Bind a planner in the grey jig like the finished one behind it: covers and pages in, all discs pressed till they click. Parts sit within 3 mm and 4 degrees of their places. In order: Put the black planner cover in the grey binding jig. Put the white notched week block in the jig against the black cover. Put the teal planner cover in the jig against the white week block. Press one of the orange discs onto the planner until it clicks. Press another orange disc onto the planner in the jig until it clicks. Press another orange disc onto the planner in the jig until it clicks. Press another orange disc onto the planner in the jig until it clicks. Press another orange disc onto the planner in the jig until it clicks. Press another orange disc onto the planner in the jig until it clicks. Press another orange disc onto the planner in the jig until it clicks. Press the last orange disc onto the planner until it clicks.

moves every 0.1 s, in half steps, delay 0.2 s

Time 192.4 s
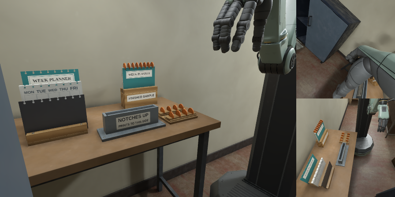C516 R563494359500600500421500439115t519487648i527625649m505626650r484626645e624506412

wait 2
Ri501500500m501500500r500488501
Ri502500500m502500500r500451492
Ri503500500m502500500r502430465
Rm502500500r503442438
Rr503474446
Rr501495471
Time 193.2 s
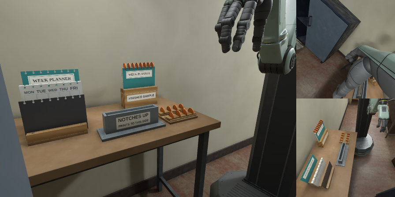C516 R563494359500600500421500439115t519487648i530625649m507626650r484562623e624506412

Rr500500491
Ri500499500
R494500510498504501500t500504501i500494501m500496500
R485500523496510502500t500507501i500491501m500493500
R472500543495516503500t500510501i500489500m500490500
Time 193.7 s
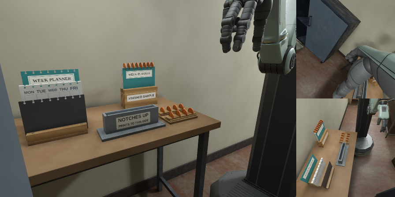C516 R563494359500600500420500439115t519487647i530624649m508626650r486549580e624506412

R460500563494522505500t500510500i500490500m500490500
R449500577492528506500t500510500i500490500m500489500
R443500587490534507500t500510500i500490500m500489500
R442502590490536507500t500510500i500489500m500489500
R441502588490534507500t500511500i500489500m500489500
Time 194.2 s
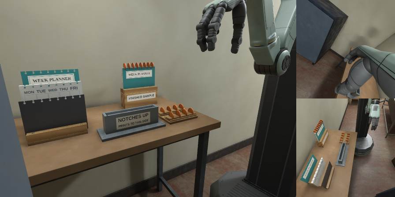C516 R552494375495600494410493457087t520502649i530607650m508610650r486549580e625508419

R441502588488534508500t500511500i500489500m500489500
R442502590489536510500t500510500i500489500m500489500
R442500590491536509500t500510500i500489500m500489500
R441500588490534507500t500509500i500495500m500494500
R441502588490534507500t500509500i500497500m500495500
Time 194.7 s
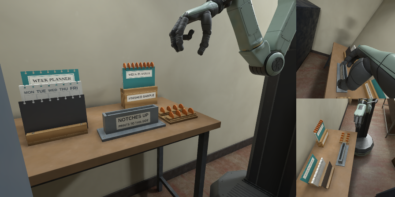C516 R536494399485598486402483490053t520519649i530589650m508592650r486549580e626510429

R441502588491536509500t500503500m500496500
R441502588491536509500t500499500m500499500
R441500588491536509500t500504499i500496499m500497499r500500499
R440500586491536509500t500502500i500499500m500499500r500499500
R440502586490536507500t500503500i500499500m500498500r500499500
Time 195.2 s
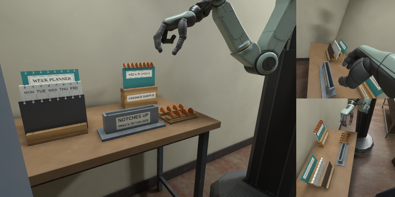C516 R519494424473595483406478525040t520526649i530584650m508585650r486549580e624509435

R441502588490536507500t500506499i500498500m500497500r500500498
R440500589491536509500t499500500i500501500m501500500r500501500
R440500586491534509500t500498500m500501500
R440500586491534509500
R446502579490534507500r500500501
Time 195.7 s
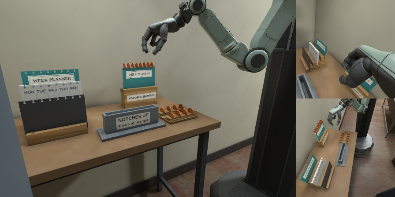C516 R502494448461591484421476556032t519531648i530582650m508583650r486549579e617507440

R452500569492530506500
R462500553495522507500
R475500535496516504500
R486498516499510503500
hold
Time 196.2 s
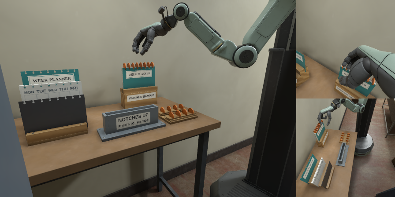C516 R489495468453587488439478576036t520528648i530584650m508584650r486549580e609502444

R499500498
hold
hold
B500500502
B500500508
B500500516
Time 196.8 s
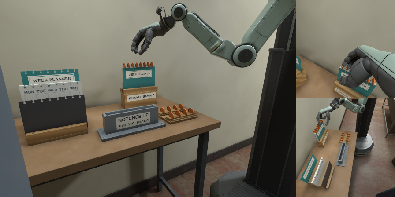C516 R488494469452587489442477578036t520528648i530584650m508584650r486549580e607502445

B500500524
R501500497 B500500531
B500500537
R501500497 B500500543
B500500549
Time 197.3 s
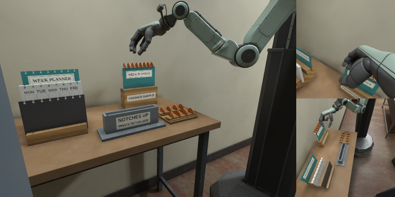C516 R487494456452587486436477574036t520528648i530584650m508584650r486549580e608502440

B500500554
R501498497 B500500558
B500500562
B500500564
R500500500 B500500566
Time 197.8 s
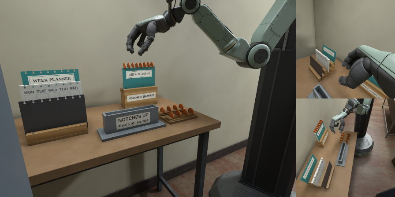C516 R490494420456587477423477560036t520528648i530584650m508584650r486549580e611502427

B500500566
B500500566
B500500565
B500500563
B500500560
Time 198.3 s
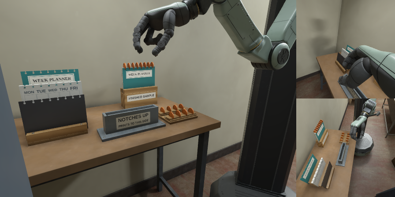C516 R503494374463587467411477539036t520528648i530584650m508584650r486549580e619502413

B500500556
B500500552
B500500546
B500500541
R499500503 B500500534
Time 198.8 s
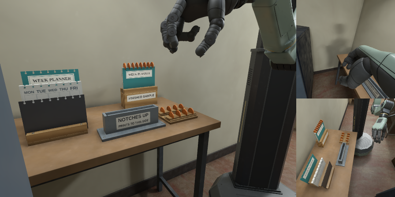C516 R525494338472587459404477518036t520528648i530584650m508584650r486549580e628502401

B500500527
B500500520
R498500501 B500500512
hold
R498500501 B503500497
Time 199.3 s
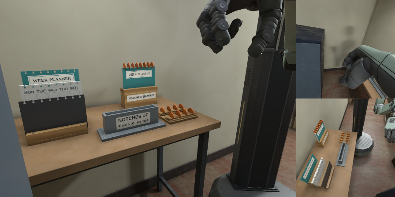C516 R539494321477587456403477506036t520528648i530584650m508584650r486549580e635502396

B508500490
B514500483
B520500476
R499502498 B526499470
B531499463
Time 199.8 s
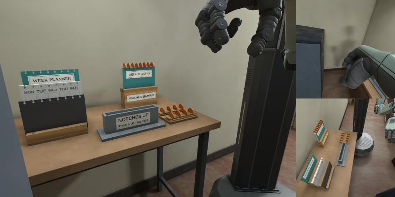C516 R536494321476587456403477508036t520528648i530584650m508584650r486549580e633502394

R498500501 B535499459
B539498454
B543498448
R497502499 B547498446
B551497442
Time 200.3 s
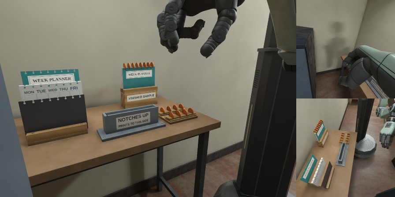C516 R517494325470587460405477522036t520528648i530584650m508584650r486549580e624502383

B553497437
B555497436
B556497435
B558496433
B558496433
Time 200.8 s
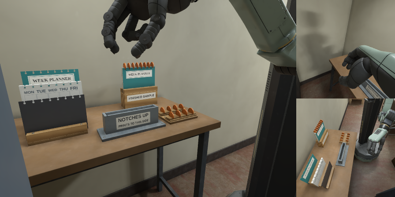C516 R488495336462587468413477543036t520528648i530584650m508584650r486549580e605502368

R498500501 B557496435
B556496435
B555496437
B553497440
B550497443
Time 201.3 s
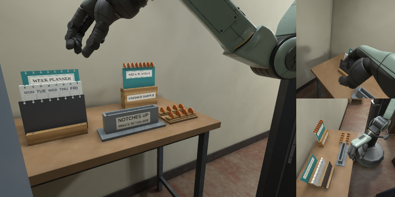C516 R459494356455587479427477564036t520528648i530584650m508584650r486549580e581502357

B547497445
B543497450
B539498456
B535498462
R502498499 B530498466
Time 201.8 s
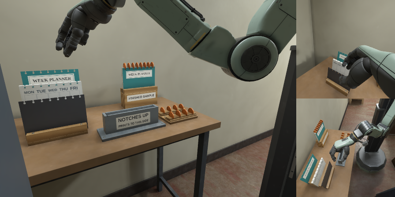C516 R439495379452587490443477579036t520528648i530584650m508584650r486549580e558502353

B524499472
R502498499 B519499479
B514499484
R504498498 B508499490
hold
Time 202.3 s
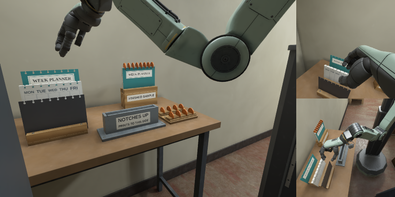C516 R430495393451587496453477585036t520528648i530584650m508584650r486549580e545502352

R502500499
hold
hold
hold
hold
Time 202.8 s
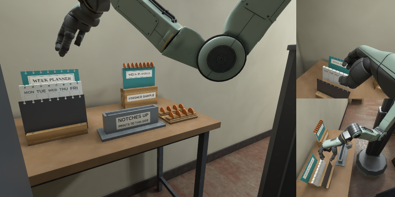C516 R430494394450587497454477586036t520528648i530584650m508584650r486549580e543502352

hold
hold
R495516498t500502500i500498500m500498500 B500500500
R485534496t500504500i500495500m500495500
R475556495t500504500
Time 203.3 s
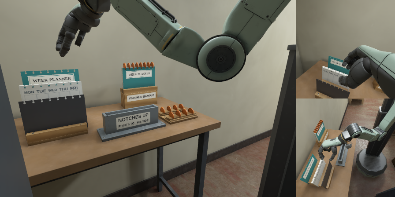C516 R430494395450587497455477586036t520528648i530584650m508584650r486549580e544502352

R468572494502500499500t500504500i500495500m500495500
R465586493501500497500t500503500i500496500m500496500
R463592494t500503500
R468586498t500501500m500499500
R477574503t500508499i500496499m500496499r500500498
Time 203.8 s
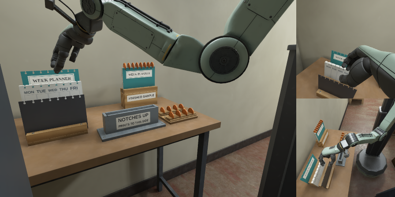C516 R422511393452588497454478586024t520534648i530577650m508577650r486549580e544502351

R488552506t499502500i501500500m501500500r500499500
R495532507t500503499i500498499m500498499
R497516504t500498501i500502501m500502501r500500501
hold
hold
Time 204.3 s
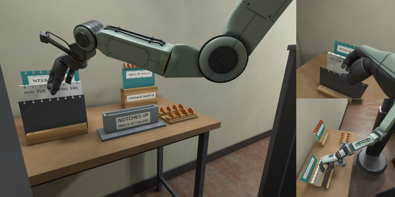C516 R417528394452588497454478586017t520538648i531574650m508574649r487548580e544502351

R502500499502500499500
hold
hold
R499512503
R499526503
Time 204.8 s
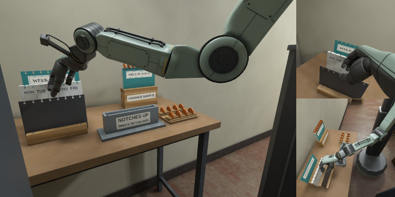C516 R417529394452588498454477586020t520537649i531576651m508576650r486548580e544502350

R499534503
R501536502
R500530500
R500522500
R500512500
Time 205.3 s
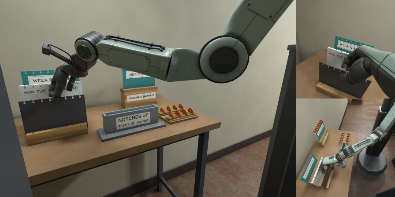C516 R417536395452588498454477586020t520537649i531576651m508576650r486548580e544502351

hold
hold
hold
Rt500505500i500495500m500496500
Rt500506500i500493500m500494500
Rt500506500i500493500
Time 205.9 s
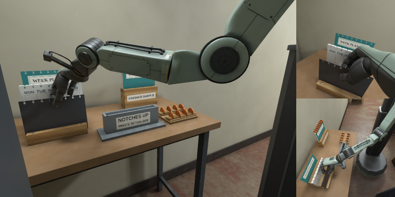C516 R416539395452588498454477586020t520537649i531576651m508576650r486548580e544502350

Rt500506499i500493499m500494499
Rt500505500i500493500m500494500
Rt500505500i500494500m500495500
Rt500499500i500499499m500495500
Rt500503498i499496498m500499499
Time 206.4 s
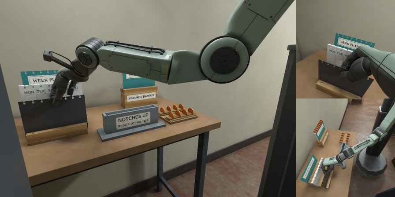C516 R416539395452588498454477586001t520545649i531566651m508566650r486548580e544502350

Rt500509497i499494498m500498498r500500497
Rt501514495i498493497m500497497r500500496
Rt501513496
Ri498492497m499496498r500500497
Rr500500497
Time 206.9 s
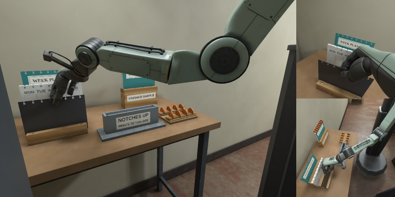C516 R416539395452588498454477586000t520547648i531564650m508563649r487548577e544502350

Rr500500497
Rr500501497
R500494500497500499500m500497499r500501497
R500486500492500497500
R500480500488502495500r500501497
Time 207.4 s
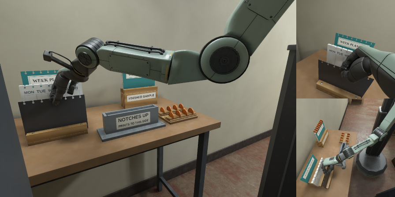C516 R417539395452588497454478586000t520547648i531564650m507563649r486549572e544502350

R500478500487504491500
R500468500487502493500
R502456499488502495500m500496498r500501498
R515444504491502496500
R534432510
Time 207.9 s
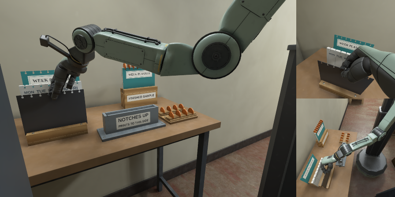C516 R417533394457589488455490589000t519547648i531563650m508563649r486550569e541500352

R562442516
R585462522499500498500
R599480526
R600484525
R601484527
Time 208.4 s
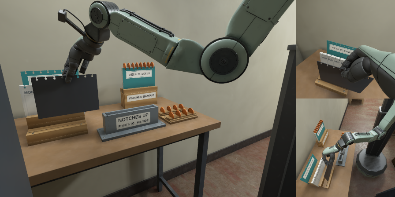C516 R432519398458590486456493590000t519547648i531563650m508564649r486551567e546503354

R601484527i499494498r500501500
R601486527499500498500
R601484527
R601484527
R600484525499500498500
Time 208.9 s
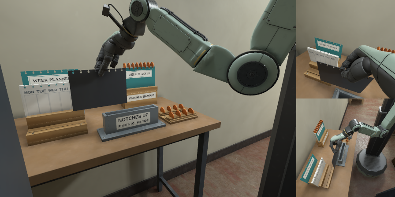C516 R460514405458590486456493590000t519547648i531563650m508564649r486552567e564510353

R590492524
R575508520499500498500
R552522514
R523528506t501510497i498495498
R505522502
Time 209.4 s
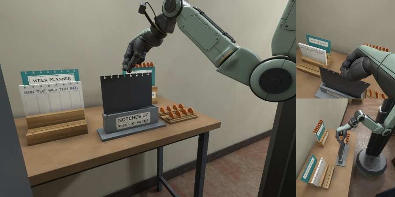C516 R484513412458590485456494590000t520550647i531561650m508562648r486552567e578513349

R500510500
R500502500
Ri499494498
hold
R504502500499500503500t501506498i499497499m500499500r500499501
